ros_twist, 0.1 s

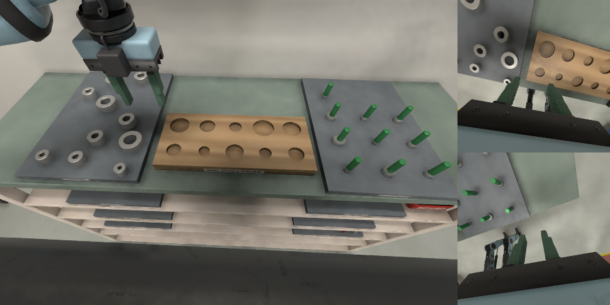R 365 -532 196, 0 1 -100, -12 -99 -1, 30. L 484 185 176, 0 0 -100, 3 -100 0, 55. Base. Head 3 56. Camera 186 3 437, 56 3 -83, 4 -100 0

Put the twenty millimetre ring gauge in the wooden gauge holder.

right_twist: {linear: {x: 0.183, y: 0.071, z: -0.085}, angular: {x: -0.01, y: -0.03, z: -0.15}}
right_gripper: {position: 0.030}
left_twist: {linear: {x: 0.103, y: 0.163, z: -0.101}, angular: {x: -0.01, y: -0.03, z: 0.04}}
left_gripper: {position: 0.055}
cmd_vel: {linear: {x: 0.000, y: 0.000}, angular: {z: 0.00}}
head: {pan: 0.00, tilt: 0.00}
